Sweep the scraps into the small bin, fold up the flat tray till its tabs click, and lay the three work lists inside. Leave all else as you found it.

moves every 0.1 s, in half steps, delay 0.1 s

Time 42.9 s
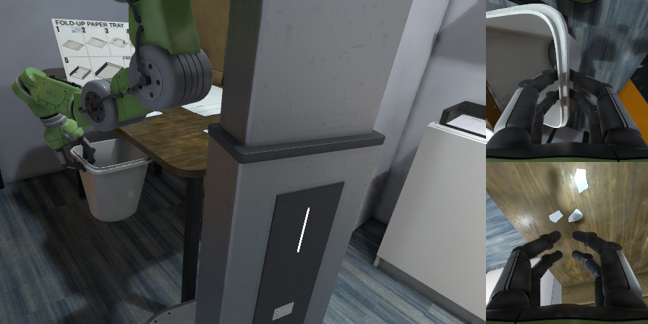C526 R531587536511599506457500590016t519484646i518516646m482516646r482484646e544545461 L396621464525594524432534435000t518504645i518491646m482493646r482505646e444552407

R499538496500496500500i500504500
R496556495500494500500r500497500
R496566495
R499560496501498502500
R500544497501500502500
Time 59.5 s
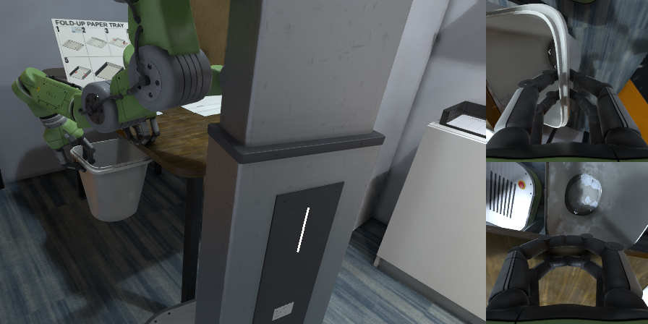C526 R433608483501600501417500555000t519494629i518504629m482505630r482495630e506543458 L396621464525594524432534435000t518504645i518491646m482493646r482505646e444553407

R518450506500504503500
R569440552500510503500
R609444583500512500500
R626452597499514498500
R628460598499516498500
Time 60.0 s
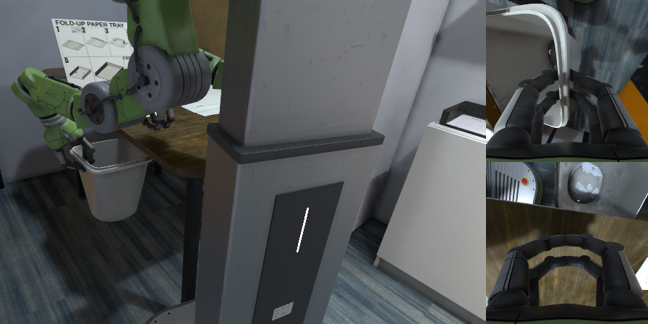C526 R447596493499600501421499561000t519494629i518504629m482505630r482495630e514541458 L396621464525594524432535435000t518504645i518491646m482493646r482505646e444553407

R622464595500514497500t500513490i500479483m500477482r500523482
R604470580500512497500t500509493i500484488m500482487r500517487
R575478556500510497500t500504496i500490493m500488492r500511492
R546486534t500500498i500497497m500495496r500505496
R520494514t500498500i500501500m500499499r500501499
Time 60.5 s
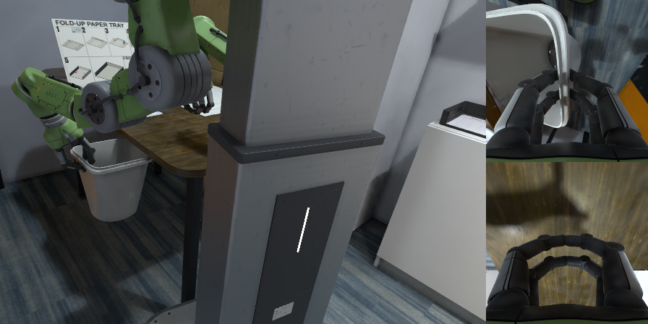C526 R473588514499600500428499569000t519492629i518504629m482505630r482494630e529538461 L396621464525594524432535435000t518504645i518491646m482493646r482505646e444553407

Rt500498500m500500499r500501498
Ri500501500
hold
R495504491500504500500t500508495i500489492m500488491r500512491
R480510477500508500500t500515490i500479483m500479482r500521482e492512497 Le498498501
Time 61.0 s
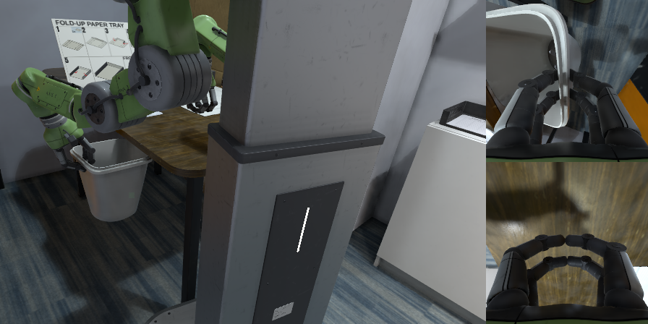C526 R474588514500600500428500569000t519490629i518505629m482506630r482493630e529538461 L396621464525594524432535435000t518504645i518491646m482493646r482505646e444553407

R459520456500516500500t500517488i500477480m500476478r500524478e485516492
R435530434500524500500t499512492i500482486m500481485r500519485e477514486 Le498498501
R419538419500528500500t499507495i500487491m500487490r500514490
R413542412501530502500t499503498i500493495m500492495r500508495
R421544418500530503500t500499500i500499499m500498499r500502499
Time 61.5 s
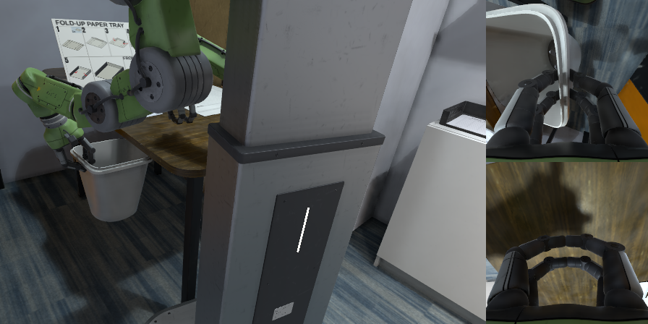C526 R458596499501600500443500582000t518493628i518504628m482505628r482495628e524541459 L396621464525594524432534435000t518504645i518491646m482493646r482505646e444552407

R437546433500524503500t500496501i500503501m500502501r500498501
R459548456500516503500m500502500r500497501
R483546480
R489534491500502503500t500497502i500504502m500507502r500493502
R480516489t500501502i500501502m500503502r500497502
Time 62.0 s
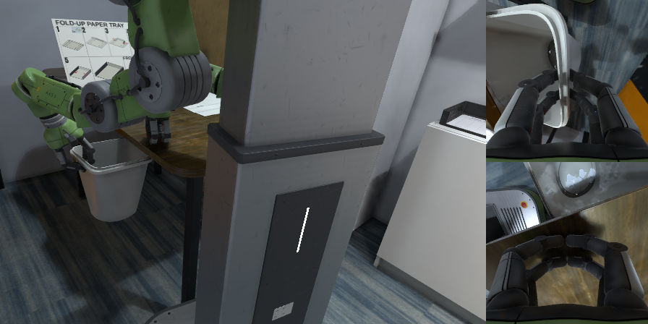C526 R445608486501600500456500590001t518489629i518506629m482508629r482492629e516543456 L396621464525594524432534435000t518504645i518491646m482493646r482505646e444552407

R466504482
R459506477t500502501i500499501
R455506476t500502501i500499501m500499501r500501501
R454506474t500503501m500498501r500501501
R455506476r500502501
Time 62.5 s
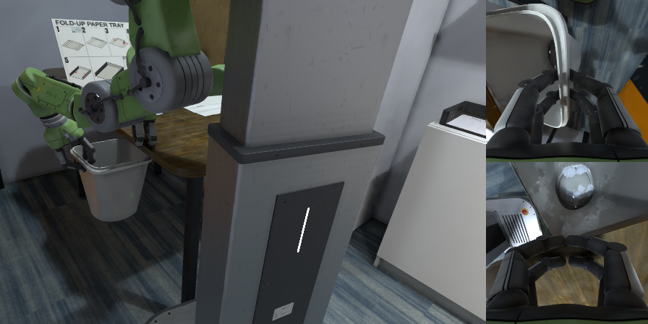C526 R435608481500600501456500590000t518491630i518506630m482509629r482491629e509542456 L396621464525594524432534435000t518504645i518491646m482493646r482505646e444552407

R456504474t500503500i500498500m500498502
R471486482m500498502r500502502
R497452497t500501498i500497498m500501500r500500499
R538432523498496501500t500509493i500486490m500488491r500512491
R584444551498490501500t500516488i500476481m500479483r500522483e563502509
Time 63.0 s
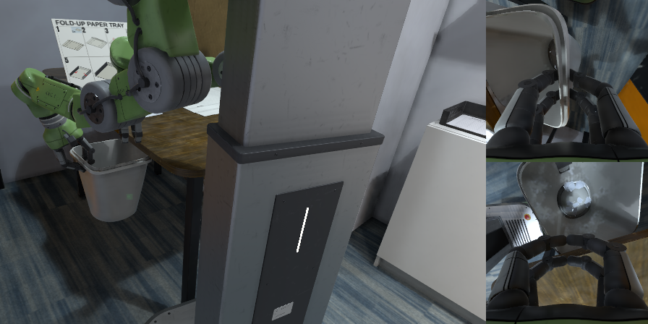C526 R428602478500600501456500590000t518493631i518506631m482507630r482493630e501538456 L396621464525594524432535435000t518504645i518491646m482493646r482505646e444552407

R611460570500488500500t500512492i500482487m500484489r500517489e579514511
R621470578500486500500t500507495i500488492m500490494r500510494e577514510
R621474581500486497500t500502498i500494496m500497498r500503498e572510509
R622476579500486497500t500499500i500499500m500502501r500499501
R618476578500486497500i500500499r500498500e553510507
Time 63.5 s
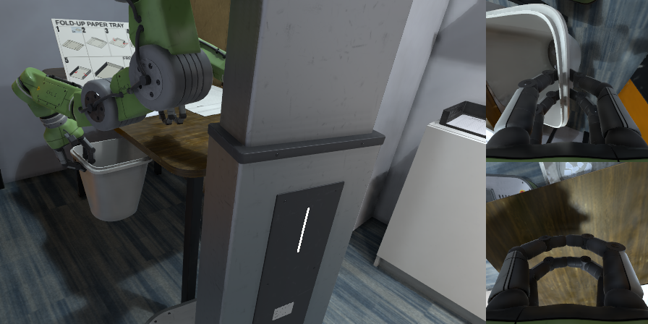C526 R457593497499600500446499584000t518494630i518505630m482506629r482494628e521540457 L396621464525594524432535435000t518504645i518491646m482493646r482505646e444552407

R613476572500486497500t500500499i500500499m500501500r500499500e543512507 Le500502500
R595480561500488497500
R568484544500492497500
R541492526500494497500m500499500r500501500
R519496510
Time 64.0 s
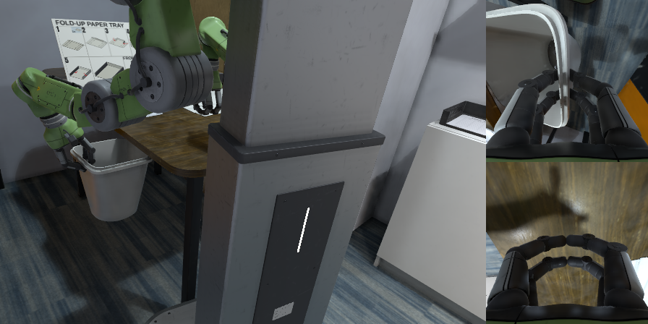C526 R480588513499600500438500578000t518493629i518506629m482507629r482492629e533542459 L396621464525594524432535435000t518504645i518491646m482493646r482505646e444552407

Ri500498499
Rm500498500r500502500
hold
R510498505t500497504i500503504m500503504r500497504 L502504499
R523498514500502500500t500475517i500526518m500526517r500475517 L502518499
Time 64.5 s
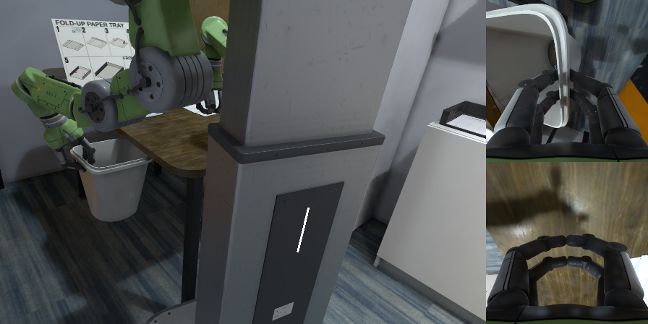C526 R481588513500600500437500577000t518492630i518506630m482507630r482493630e533541459 L396621464525594524432535435000t518504645i518491646m482493646r482505646e444552407

R542498530500504500500t500448519i500558519m500556519r500444519 L502540499
R562496544500506500500t501444511i500559511m500557511r500443511 L503562500
R582496558500506500500t501461501i500541500 L510582502r501462475
R600496569502506499500t500480497i500520496m500520496r500480496 L518600506
R614496568502508499500t500492498 L527610506
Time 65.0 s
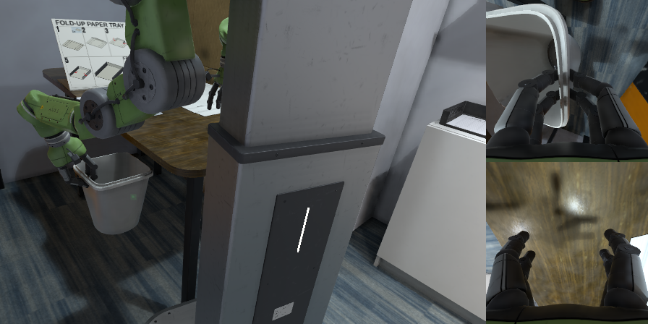C526 R500587527500600500441500580126t519428648i518571648m482569648r482431648e538541462 L398641465526594524433535435000t518504645i518491646m482493646r482505646e442558409

R625496558502508499500 L532612509
R632498542502508499500 L532604509
R636500525502506499500t500501500i500499500 L528588508
R638502507502506499500t500501500i500499500 L522568504
R639502493502506499500 L515546502
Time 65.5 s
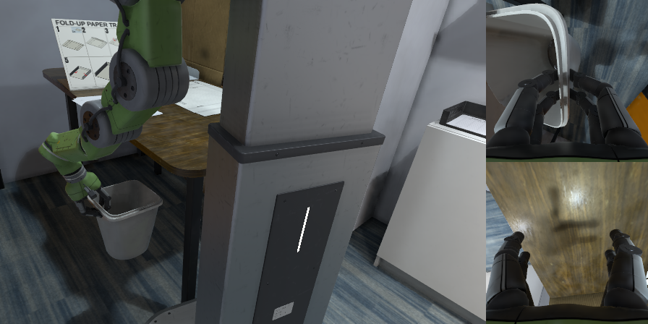C526 R531587537499600500445500584126t518426647i518574647m482574647r482426647e544542464 L404665467526594524432535435000t518504645i518491646m482493646r482505646e440564412

R639504486500506497500 L510526502
R640504484500506497500 L506510500
R640504484500506497500
R639504483500506497500
R639504483
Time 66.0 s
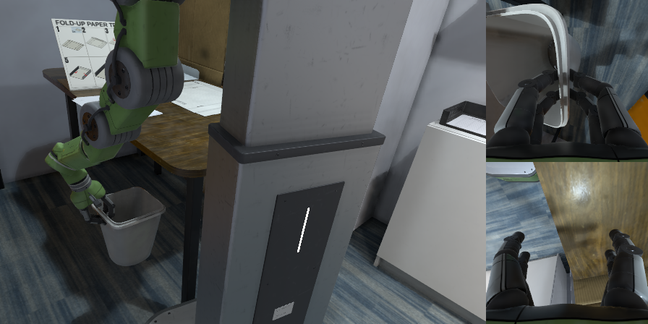C526 R567588534499600501450499587126t518426647i518574647m482574647r482426647e552544460 L406670468525594524432535435000t518504645i518491646m482493646r482505646e438565414

R637504484499504498500
R629502486499506498500
R611502488500506497500
R589502489
R562500492500502497500
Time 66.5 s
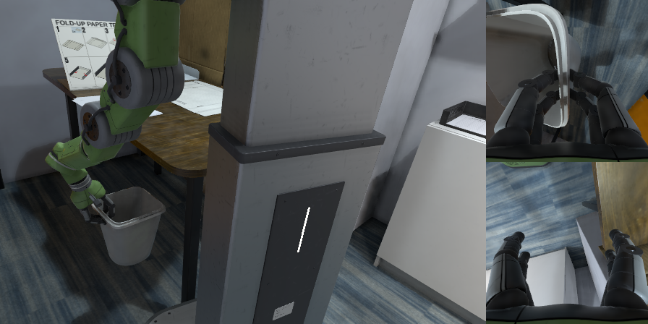C526 R602590530499600500454500589126t518426647i518574647m482574647r482426646e564545466 L406670468525594524432534435000t518504645i518491646m482493646r482505646e439565414

R537498494
hold
hold
hold
hold
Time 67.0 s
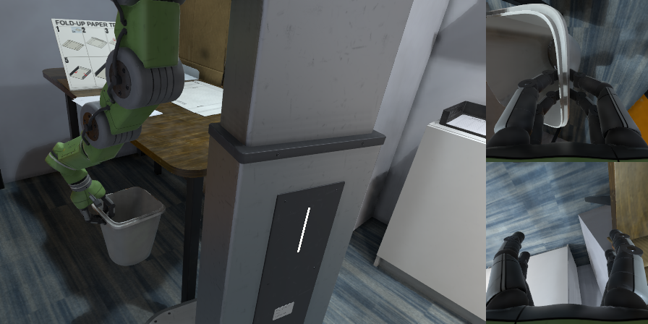C526 R607589530500600500455500589126t518426647i518574647m482574647r482426646e566545467 L406670468525594524432534435000t518504645i518491646m482493646r482505646e439565414

hold
R499500498
hold
R497498497
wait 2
R502500499
R502504499e503520503 L499502498
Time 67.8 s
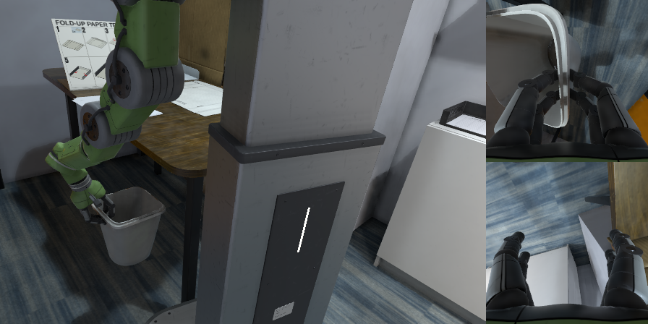C526 R607590529500600500455500589126t518426647i518574647m482574647r482426646e566545467 L406670468525594524432534435000t518504645i518491646m482493646r482505646e439565414

R500512497 L499510498
R500520497e501526502 L502520499e497516503
R500528500e500530500 L502528499e497524503
R499540498e500544500 L500540497e502540499
R500544497e500550500 L499544498e502550499
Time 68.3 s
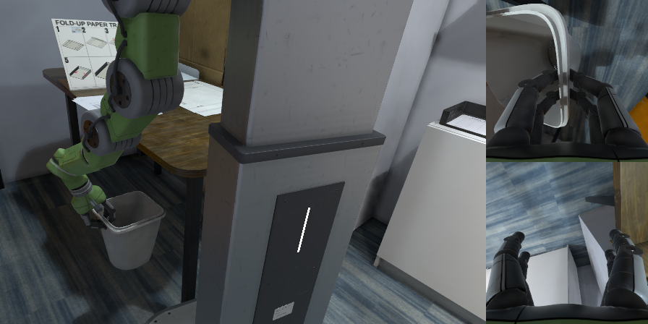C526 R607595530500600500455500589126t518426647i518574647m482574647r482426646e566551467 L406676468525594524432534435000t518504645i518491646m482493646r482505646e438569414

R502552499e500554500 L500550500e498552501
R502560499e499556498 L500558500e494550505
R500556497e499552498 L500556497e494546505
R500546497e499546498 L500546497e498544501
R499542498e500544500 L500540500e502544499
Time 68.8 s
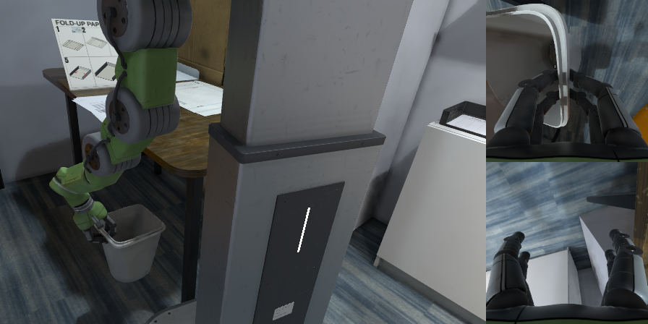C526 R607610529500600500455500589126t518426647i518574647m482574647r482426646e566565467 L406691468525594524432534435000t518504645i518491646m482493646r482505646e437583415

R499542498e500546500 L500542500e502544499
R500542497e500546500 L499542498e500546500
R502544499e500546500 L499542498e500544500
R502544499e500546500 L500544500e500544500
R499544498e500546500 L500544500e500544500
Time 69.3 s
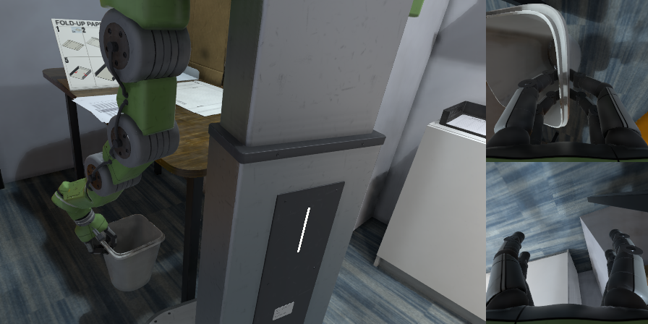C526 R607623529500600500455500589126t518426647i518574647m482574647r482426646e566580467 L406704468525594524432534435000t518504645i518491646m482493646r482505646e437597415

R499544498e499546498 L500542500e500544500
R500544497e500544500 L502542499e500544500
R502544499e500544500 L502542499e500544500
R502542499e500544500 L499542498e500544500
R500544500e500544500 L499542498e500544500
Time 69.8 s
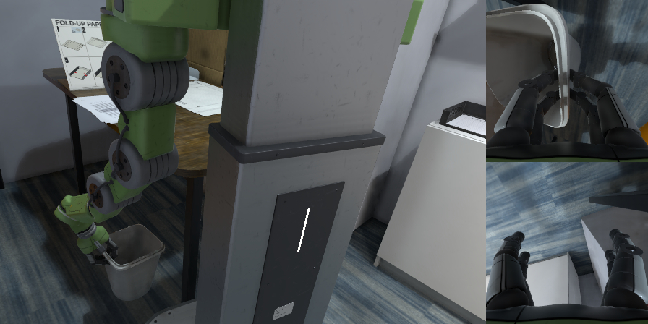C526 R607634529500600500455500589126t518426647i518574647m482574647r482426646e566589467 L406715468525594524432534435000t518504645i518491646m482493646r482505646e438607415

R499542498e500544500 L500540500e500544500
R499540498e500544500 L502540499e502542499
R500538497e500542500 L502540499e500542500
R502540499e500542500 L500540497e500542500
R502542499e500542500 L499540498e500542500
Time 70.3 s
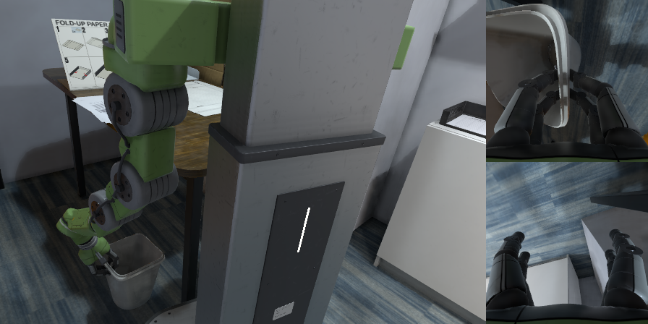C526 R607645529500600500455500589126t518426647i518574647m482574647r482426646e566601467 L406726468525594524432534435000t518504645i518491646m482493646r482505646e438619415

R500540500e500542500 L500538500e500542500
R499534498e500538500 L500534500e503540497
R499526498e500532500 L500524500e506538495
R500516497e500522500 L500516500e505524496
R502506499
